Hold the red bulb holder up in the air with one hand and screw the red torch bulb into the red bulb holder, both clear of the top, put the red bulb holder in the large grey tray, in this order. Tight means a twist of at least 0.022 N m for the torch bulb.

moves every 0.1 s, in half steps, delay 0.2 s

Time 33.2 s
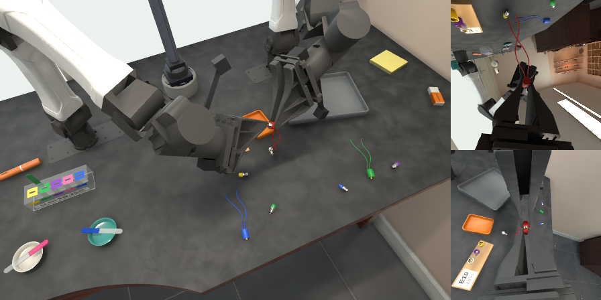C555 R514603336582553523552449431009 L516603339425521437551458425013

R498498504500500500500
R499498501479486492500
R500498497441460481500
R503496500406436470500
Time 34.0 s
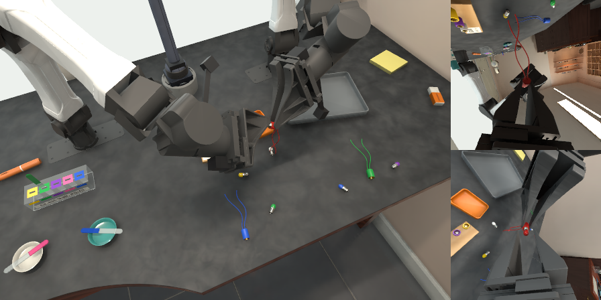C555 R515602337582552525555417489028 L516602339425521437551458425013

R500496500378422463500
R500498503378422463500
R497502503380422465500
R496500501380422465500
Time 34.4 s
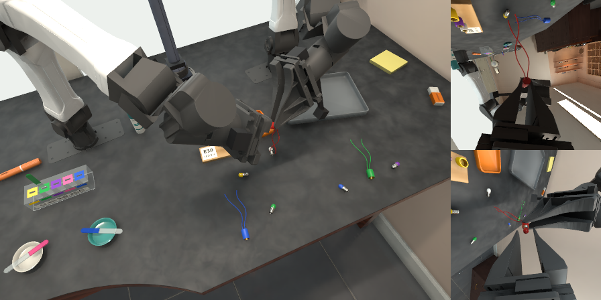C555 R514603337582551525523430567028 L516602339425521438551458425013

R500494497377422462500
R501490499377422459500
R500494500377422459500
R499498501377422462500
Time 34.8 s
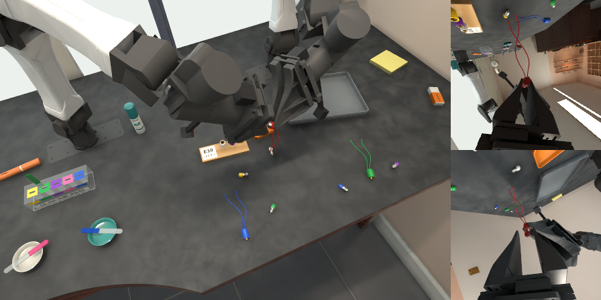C555 R514603337581553526474492596028 L516602339425521438551458425013

R497500500378422463500
R497498500377422462500
R499498499378422460500
R500496500399436468481
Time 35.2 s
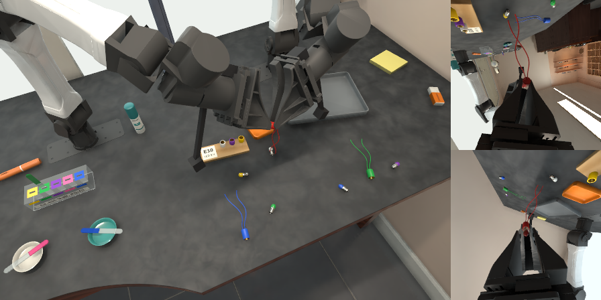C555 R514603337581553526443561555028 L516602339425521438551458425013

R500496503437462479500
R500496503
hold
R499500501520512506500
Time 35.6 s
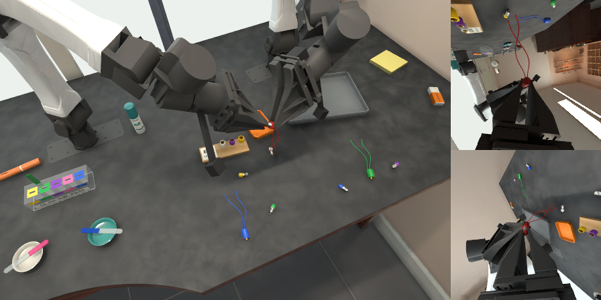C555 R514603336581552525447585496009 L516602339425521438551458425013

R501500501559536519500
R501500501595560532500
R501500499613574537500
R504500502620578538500
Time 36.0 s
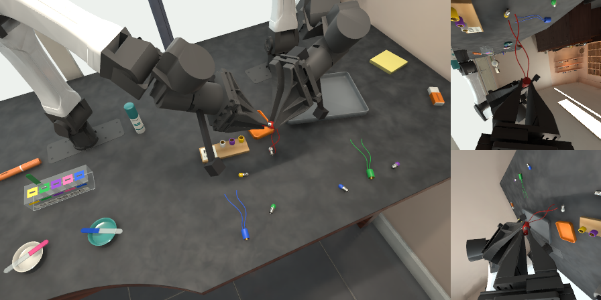C555 R514603336581552525443580518009 L515602339425521438551458424013

R504500502622578537500
R504500502622578537500
R506500500620578535500
R506500500620578538500
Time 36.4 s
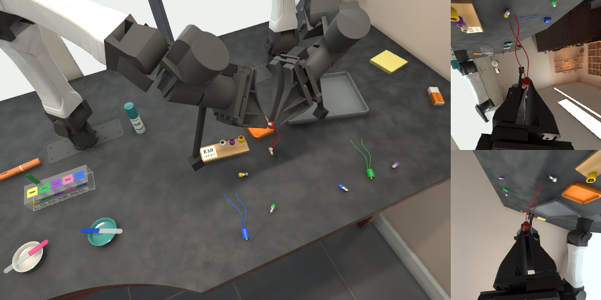C555 R514603336581553525455529584009 L515602339425521438551458424013

R506500500620578538500
R504502499619578537500
R504504499619578537500
R504504499620578538500
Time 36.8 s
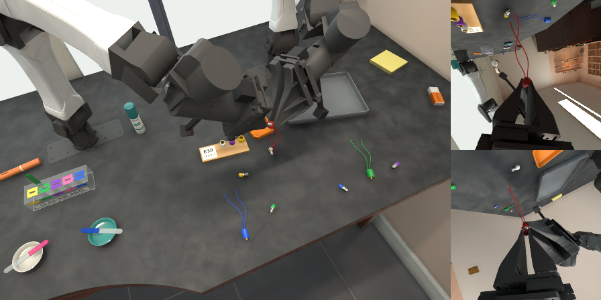C555 R514603337581553525500457590009 L515602339425521438551458424013

R503504497622580537500
R503502497622580537500
R503500497620578535500
R501500499620578538500
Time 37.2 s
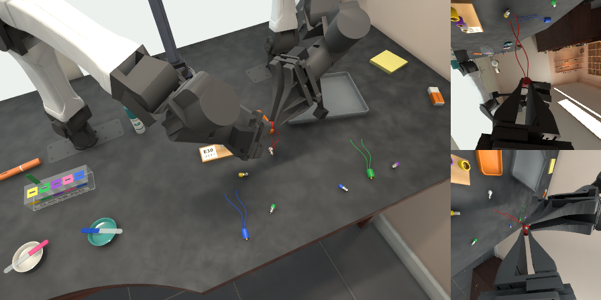C555 R514603337581553525545416531009 L515602339425521438551458424013

R503500500620580538500
R501502501598566532519
R500502497559542519500
hold
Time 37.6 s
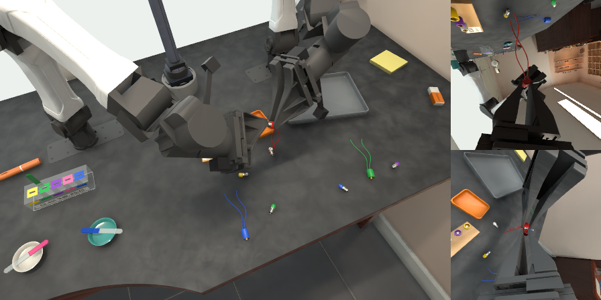C555 R515603337581553526558436449010 L515602339425521438551458424013

hold
R499498501480486494500
R500496500441460481500
R501496501408438471500
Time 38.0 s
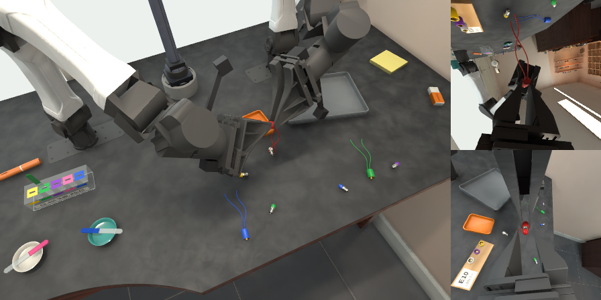C555 R515604336581553525554450432028 L515602339425521438551458424013

R504498499388426465500
R501502499381422463500
R499504496378422463500
R499502499378420463500
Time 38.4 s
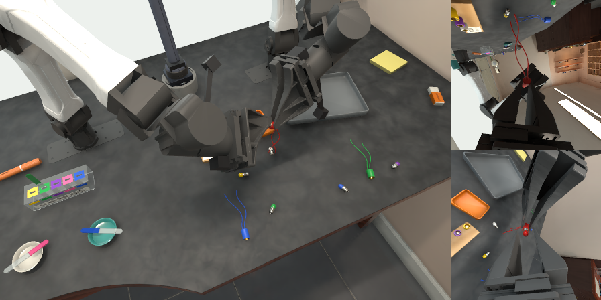C555 R515603337581553525557419488028 L515602339425521438551458424013

R500498500378420463500
R500500500380422462500
R497504500381422463500
R496500501380422465500
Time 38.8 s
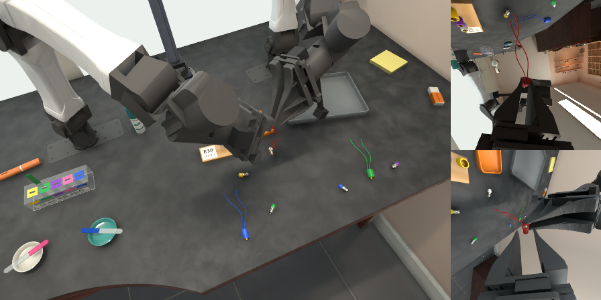C555 R515603337581553525524430567028 L515602339425521438551458424013

R497496500377422462500
R497494500378422460500
R499496499378422460500
R499498499378422463500
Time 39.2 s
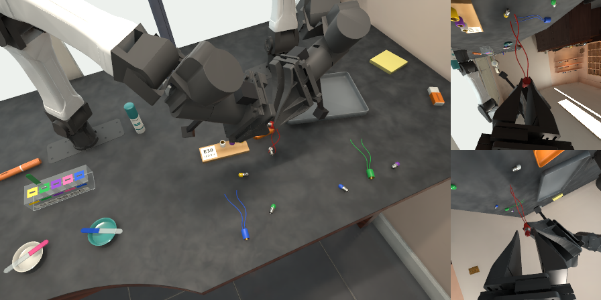C555 R514603337581553525475493596028 L515602339425521438551458424013

R499498501377422462500
R499498501377422462500
R497496500378422460500
R497496500399436468500
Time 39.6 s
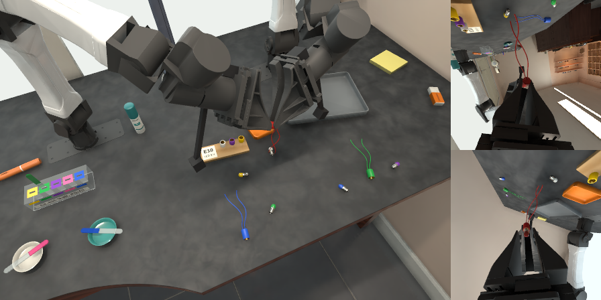C555 R514603337581553525443561555028 L515602339425521438551458424013

R498496504438458481500
hold
hold
hold
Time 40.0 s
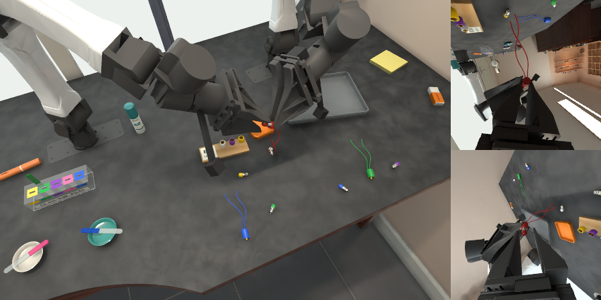C555 R514603336581553525446584497028 L515602339425521438551458424013

R499498501499500499480
hold
R497500497
hold
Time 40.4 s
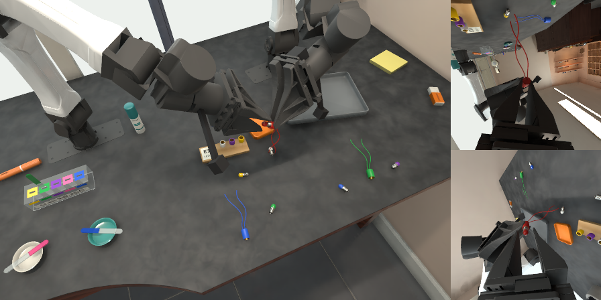C555 R514603337581553526447585495010 L515602339425521438551458424013

R499500501521514505500
R501502501560538518500
R502502496595562529500
R502502493612576535500
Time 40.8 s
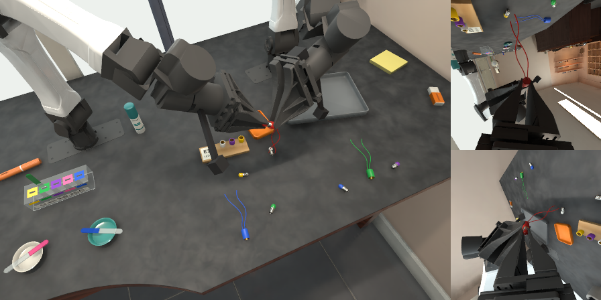C555 R514603337581552526446584502009 L515602339425521438551458424013

R503502497618578535500
R503502497618578535500
R504502499619578534500
R503502497618580535500
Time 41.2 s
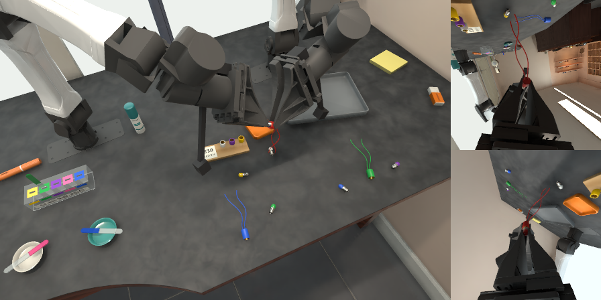C555 R514603336582552525449548571009 L515602339425521438551458424013

R503502497618580535500
R503502497619578537500
R501504499620578535500
R501508499619578537500
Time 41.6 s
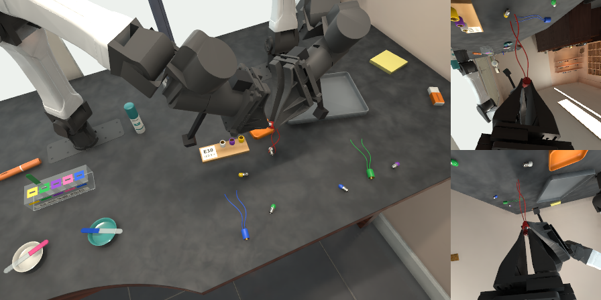C555 R514603337582552523487478597009 L515602339425521438551458424013

R501508499620578538500
R500508500620578538500
R500504500620578538500
R500502500620578535500
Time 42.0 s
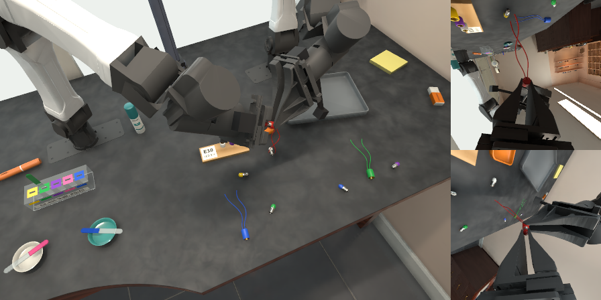C555 R515603337582553522535424554009 L515602339425521438551458424013

R501500501620576535500
R500500503620576535500
R500498503599562530519
R499498499560540518500
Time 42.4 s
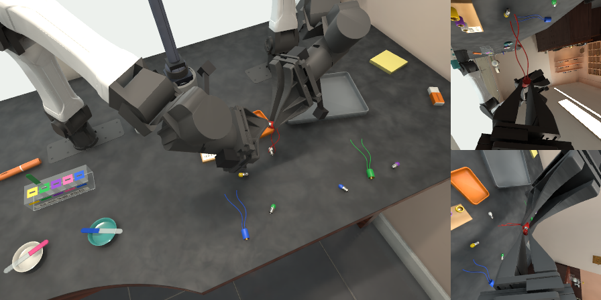C555 R515603337580555523559424473009 L515602340424521438550458424013

hold
hold
R500498500480488494500
R500500497443462482500
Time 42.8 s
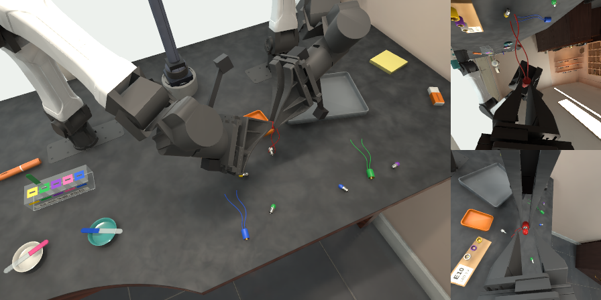C555 R515603337580555524556447437028 L515602339424521438550458424013

R503498500409440473500
R506498500389426466500
R501502499382424465500
R501504499382422465500
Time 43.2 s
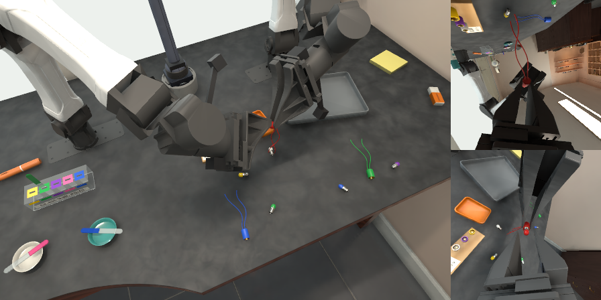C555 R515603337580555523560424473028 L515602340424521438550458424013

R500504500382422465500
R500498500381422466500
R497500500381422466500
R496502501381420466500
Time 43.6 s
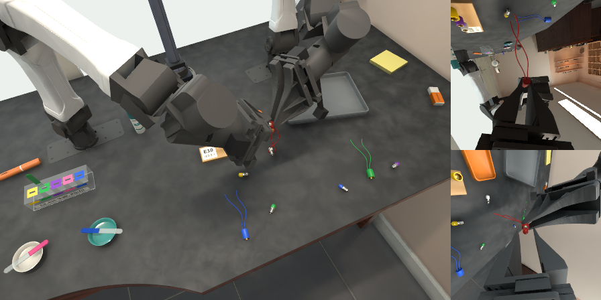C555 R515603337582553523535423553028 L515602340424521438550458424013

R497498500381420466500
R499494499380420465500
R500494500380422465500
R500498500381422466500
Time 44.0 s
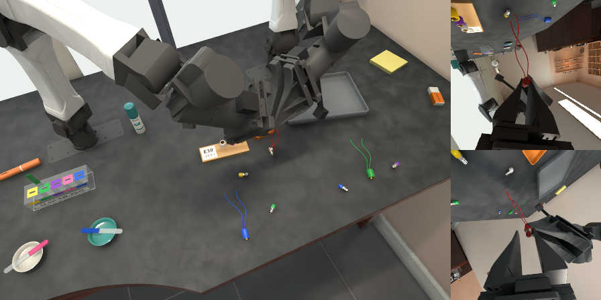C555 R515604337581553524487477597028 L515602340424521438550458424013

R499500501381422466500
R497498500381422466500
R497496500381422466500
R499496499379422467500
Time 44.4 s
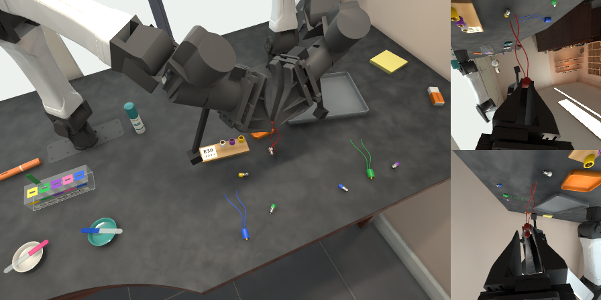C555 R515604337581553524448547571028 L515602340424521438550458424013

R499496501401436472481
R500496503438460481500
R500496503472482491500
R498500504492494497497
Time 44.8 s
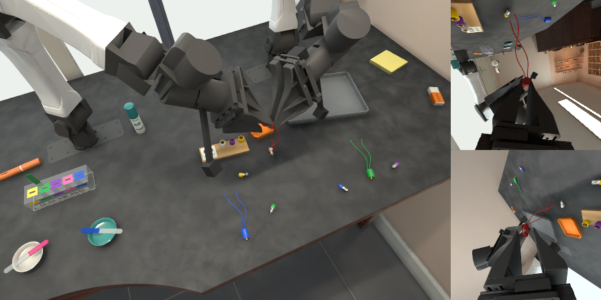C555 R515604336581554523444583503010 L515602340424521438550459424013

hold
hold
R500500503520512506500
R500500503557536518500
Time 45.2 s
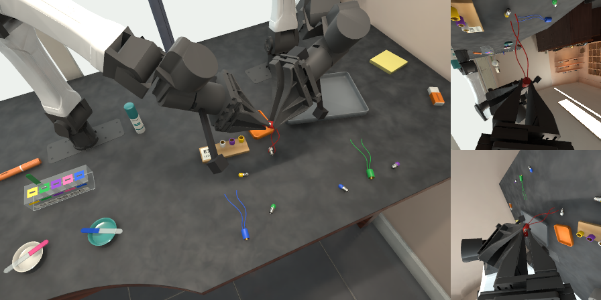C555 R515603336581554523446584495009 L515602340424521438550459424013

R500500500594560527500
R501500499613574534500
R504498502619578534500
R504498502619578534500
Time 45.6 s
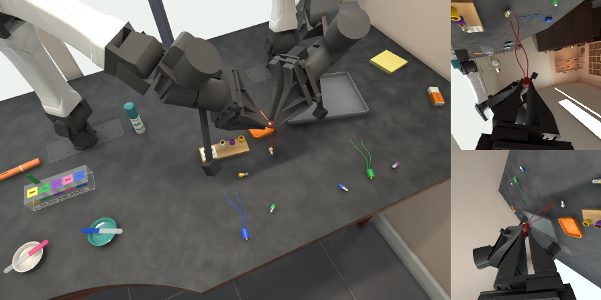C555 R514604336581554523441572537009 L515602340424521438550459424013

R506496500618578533500
R506496500618578533500
R507496499618578533500
R506494497618578533500
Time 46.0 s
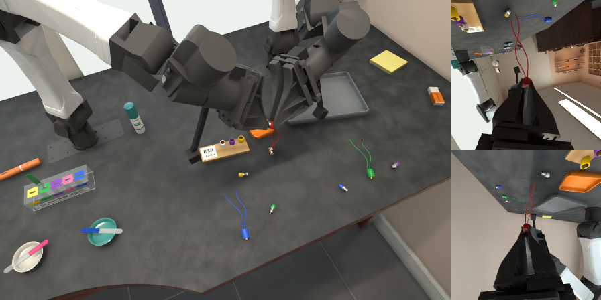C555 R514604336580555524464513592009 L515602340424521438550459424013

R507496496618578533500
R504500496618578533500
R504502496616578534500
R504502493618580535500
